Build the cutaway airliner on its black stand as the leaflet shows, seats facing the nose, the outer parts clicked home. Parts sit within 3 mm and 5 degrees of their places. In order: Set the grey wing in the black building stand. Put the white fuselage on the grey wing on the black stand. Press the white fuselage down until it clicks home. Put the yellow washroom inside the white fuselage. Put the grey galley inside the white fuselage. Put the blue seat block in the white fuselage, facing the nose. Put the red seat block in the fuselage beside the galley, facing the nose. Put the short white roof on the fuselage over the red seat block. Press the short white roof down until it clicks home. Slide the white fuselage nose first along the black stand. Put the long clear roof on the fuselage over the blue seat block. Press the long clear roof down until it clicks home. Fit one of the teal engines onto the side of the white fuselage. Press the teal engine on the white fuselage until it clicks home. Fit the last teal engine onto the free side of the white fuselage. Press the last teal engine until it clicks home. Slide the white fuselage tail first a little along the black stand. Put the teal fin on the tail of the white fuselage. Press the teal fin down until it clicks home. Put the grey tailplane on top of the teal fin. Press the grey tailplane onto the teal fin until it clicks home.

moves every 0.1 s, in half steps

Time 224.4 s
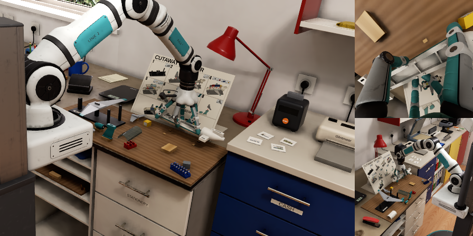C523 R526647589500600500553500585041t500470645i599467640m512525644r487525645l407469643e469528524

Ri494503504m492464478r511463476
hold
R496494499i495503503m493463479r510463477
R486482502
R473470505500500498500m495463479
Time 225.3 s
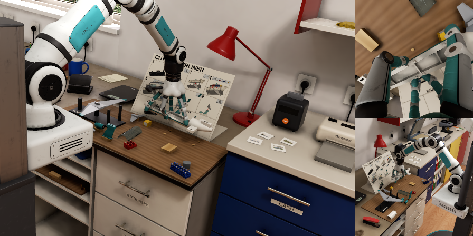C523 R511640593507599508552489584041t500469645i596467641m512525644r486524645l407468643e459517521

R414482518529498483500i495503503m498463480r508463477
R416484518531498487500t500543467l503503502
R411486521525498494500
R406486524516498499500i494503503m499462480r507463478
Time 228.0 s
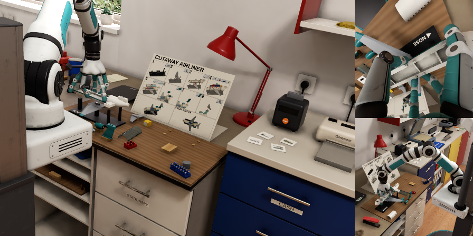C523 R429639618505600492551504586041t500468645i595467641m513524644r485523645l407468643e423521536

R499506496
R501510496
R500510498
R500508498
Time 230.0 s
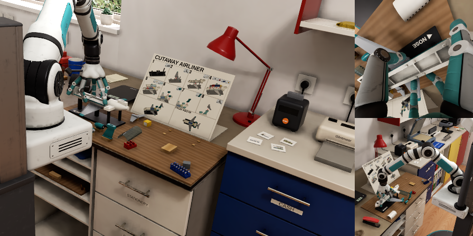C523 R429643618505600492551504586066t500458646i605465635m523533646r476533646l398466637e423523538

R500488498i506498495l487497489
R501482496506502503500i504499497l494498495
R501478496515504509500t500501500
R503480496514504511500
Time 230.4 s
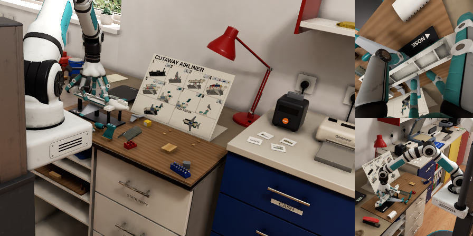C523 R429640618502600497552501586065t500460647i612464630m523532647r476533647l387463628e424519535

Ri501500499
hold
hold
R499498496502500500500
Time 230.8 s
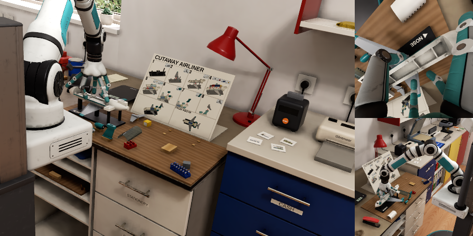C523 R429639618500600500553500585064t500460647i613464629m523532647r476533647l387463629e425518534

hold
hold
R507492495t500503500m498497500r502497500
R512488492t500507500m496494500r504494500
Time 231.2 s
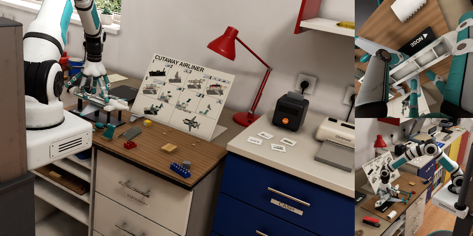C523 R429638617500600501553500585063t500460647i613464629m523532647r477532647l387463629e425517533

R512490490t500510500m494492500r506491500
R512496490t500511500m493491500r507490500
R512500488t500511500m493490500r507490500
R512500488t500505498i500500501m498496498r503496498
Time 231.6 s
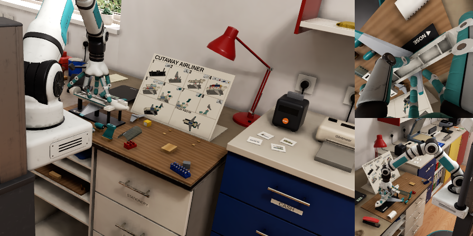C523 R432638616500600501553500585039t500473647i613464629m516523647r484522647l387463629e426516532

R512498490t500519490i496501504m489485491r511485491l503501502
R512498490t500502500i499500500m499500500r502498500l501500500
R512498488m502503502r501499502
R512498490t500494505m504505504r497504504
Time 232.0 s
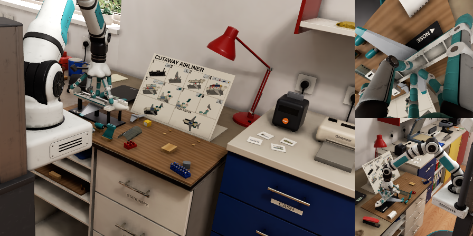C523 R435638614500600501553500585025t500480645i610464632m512518645r489516645l389464630e427515531

R507500493t500515492i501500499m491487493r508488493l501500501
Rt500500501i504499496m500500501r500500501l499500500
R501502496t500498502m499499501r499502501
R500506498r496506504
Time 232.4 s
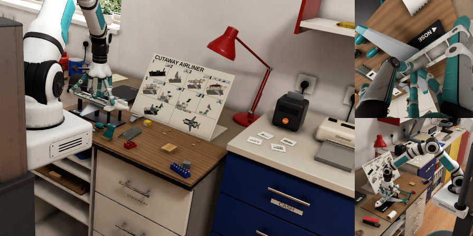C523 R435638613500600501553500585020t500482645i608465633m511515645r490514645l387463629e428515531

R500510498
R500514498t500498501i502499498
R500520498m501501501r499502501
R500526498t500498501
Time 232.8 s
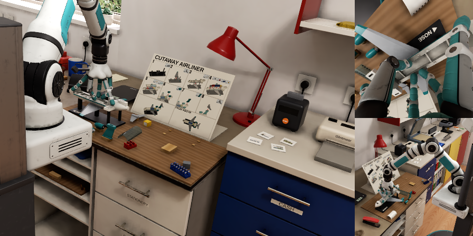C523 R435639613500600501553499585023t500480646i608465634m512516646r489516646l387463629e428516531

R500532498t500498501r498502501
R501536496m501502501r498503501
R501536496t500498502i504499496r498503502
Rt500502499m498498499r502498499l501500501
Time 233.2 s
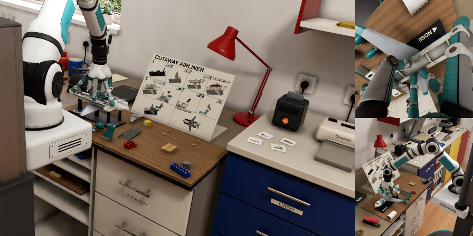C523 R435639613500600501552499585024t500480645i608465634m512516645r488516645l387463629e428516532

Rt500511494i502499498m493491495r506492495l503501503
Rt500520488i499500501m489484490r511485490l506502505
R501532496t500522486m488483488r512484488l506502505
R499510492t500507495i501500499m496495497r505495497l503501502
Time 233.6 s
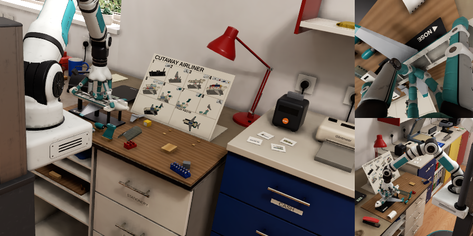C523 R436642614500600501553499585000t500494637i607465635m506504638r494504638l390464632e428517533

R500492490t500489505i504499496m505511505r496511505l499500500
R499478494t500478509m511519508r490519508l497499497
R501468496t500479508i507498493m511518507r489519507
R500464498t500487504i508497493m508512505
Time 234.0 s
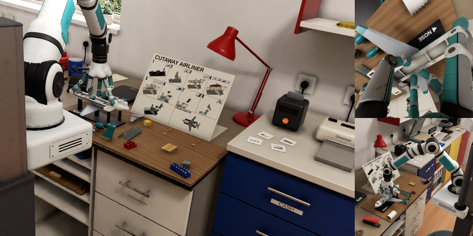C523 R436637613500600501553500585035t500474646i607465634m515520645r485520645l388464630e428515531

R501464496
R507456497502504500500
R517448497506508499500i503499497
R536452492514510498500t500499501
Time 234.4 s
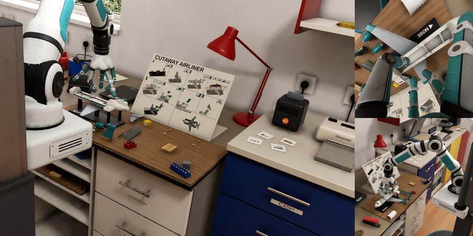C523 R438628613500600504556496583042t500472646i612463630m517523647r483524646l388463629e428511526

R553464487525512498500i501500499
R557480488531514495500
R555492489534514494500
R559500488531516495500
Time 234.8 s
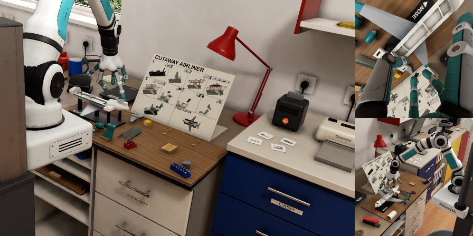C523 R450624612505596527564476573043t500471647i611464631m517523647r483524646l388463629e431504515

R567506485527520495500
R580512485517524497500
R590516487506526501500
R593522488497526506500
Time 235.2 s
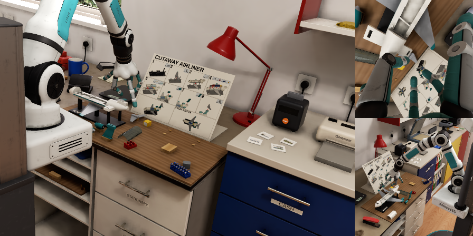C523 R469627609511593534576470558043t500471647i611464631m517523647r483524646l388463629e436503513

R587526489491526507500
R571524490482522509500
R556522493473516514500
R550524494471512515500
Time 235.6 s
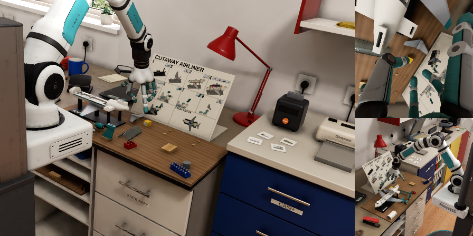C523 R483633608506598518586485550043t500471647i611464631m517523647r483524646l388463629e444510520

R548530494473512516500
R541540495477514514500
R536548494484512509500
R521546496491508505500
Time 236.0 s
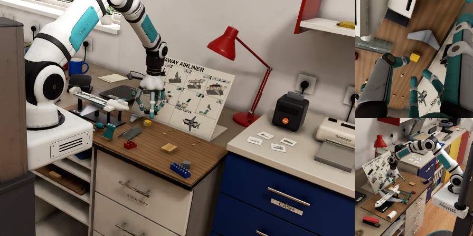C523 R492643606498600502590501543043t500471647i611464631m517523647r483524646l388463629e453522529

R509534495
R502516498
R500504498
hold
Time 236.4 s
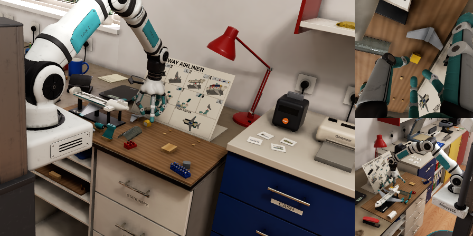C523 R492646606498600502591501542043t500471647i611464631m517523647r483524646l388463629e454525531

hold
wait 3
R502512498
R502526498502500500500
R501536496
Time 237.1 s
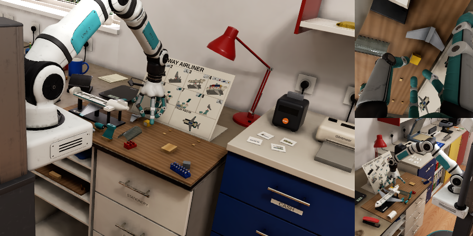C523 R492650606498600502591501542043t500471647i611464631m517523647r483524646l388463629e455526532

R501536496
R500530498
R500520498
R500512498
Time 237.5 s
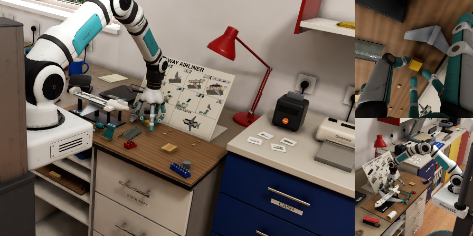C523 R493656606498600503591501542043t500471647i611464631m517523647r483524646l388463629e456530534

R501506496
R500502498
hold
hold
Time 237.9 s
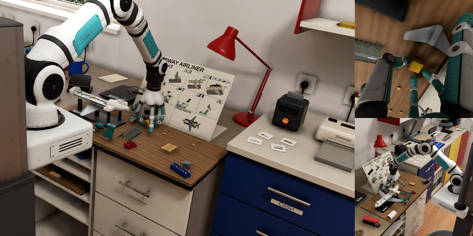C523 R493658606498600503591501542043t500471647i611464631m517523647r483524646l388463629e457530535

hold
Rt500505501m498497500
hold
Rt500505501
Rt500507499m498497501
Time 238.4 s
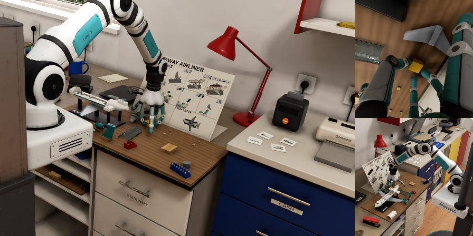C523 R493658606498600503591501542037t500476648i611464631m515521647r483524646l388463629e457530535

Rm498497500
Rm498497500
Rt500502499m498497500
Rt500502499m498497500
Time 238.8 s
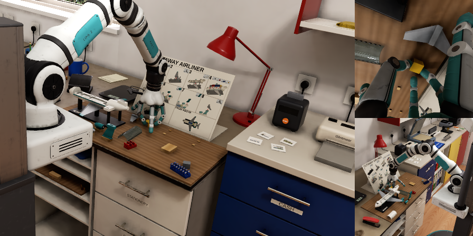C523 R493658606498600503591501542032t500481647i611464631m514519648r483524646l388463629e457530535

Rt500503499
Rt500504499m498497500
Rt500505499
Rm498497500
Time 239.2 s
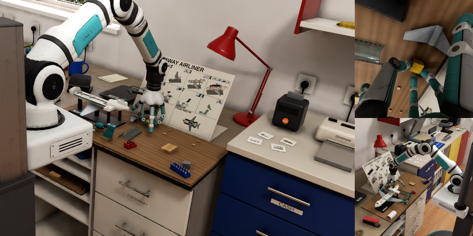C523 R493658606498600503591501542031t500482647i611464631m513519649r483524646l388463629e457530535

Rt500504498m498497500
R500494498t500503498
R500488498
R501482496
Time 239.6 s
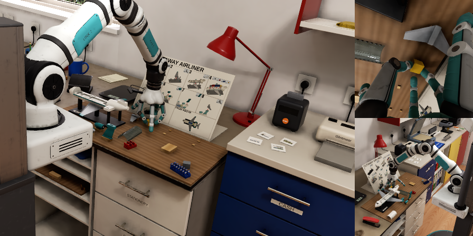C523 R493656606498600503591501542031t500483646i611464631m513520650r483524646l388463629e456530534

R501476496
R500468498
R500462498
R500464498
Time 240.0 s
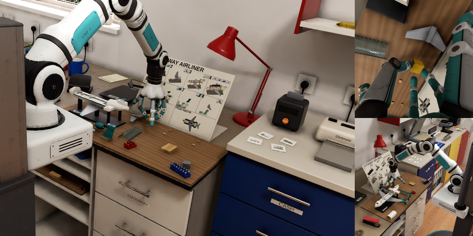C523 R493649606498600503591501542031t500483646i611464631m513520650r483524646l388463629e455526532

R500472498
R500484498
R500494498
hold
hold
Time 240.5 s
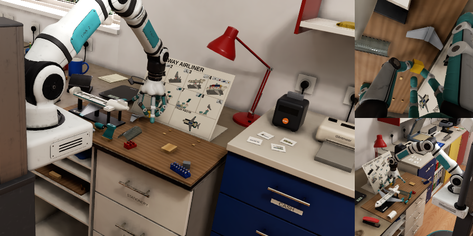C523 R493647606498600503591501542031t500483646i611464631m513520650r483524646l388463629e455525531

R494480497
R488460498500498500500
R474450500502486498500
R464454498503470496500
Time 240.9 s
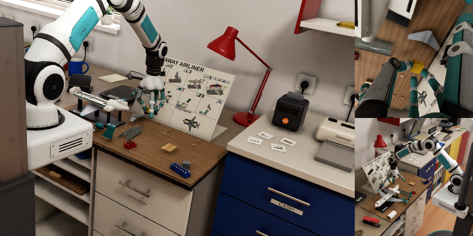C523 R490640606498600503589500546031t500483646i611464631m513520650r483524646l388463629e452521529

R460460497507456493500
R462468499512448490500
R468474498514448488500
R470476497517450487500
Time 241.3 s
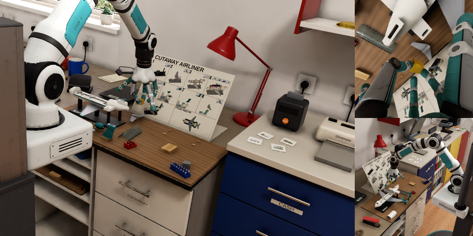C523 R481633607503599511566490574031t500483646i611464630m513520650r483524646l388463629e445513523

R474478496517450483500
R474480496518450481500
R474482498516452480500
R474482498514452480500
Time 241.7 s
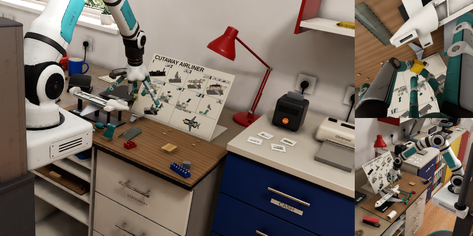C523 R476629607510596526532472591031t500483646i612464630m513520650r483524646l388463629e440506516

R472482497510446479500
R470480497506444479500
R472480497499442480500
R472480499495440481500
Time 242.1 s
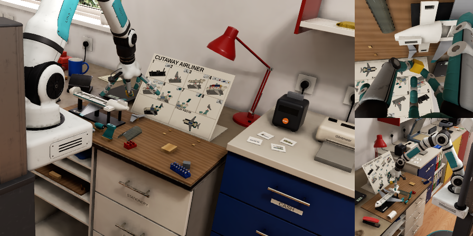C523 R470625607512593535487467593031t500483646i612464630m513520650r483524646l388463629e436502511

R470482499493440481500
R470482499493440481500
R470482499493438481500
R470482499494438479500
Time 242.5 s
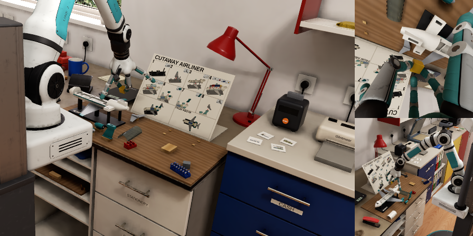C523 R463622608510593535442477578031t500483646i612464630m513520650r483524646l388463629e433500509

R470484499493440481500
R468486498491440482500
R467486500488442486500
R469488501484446489500
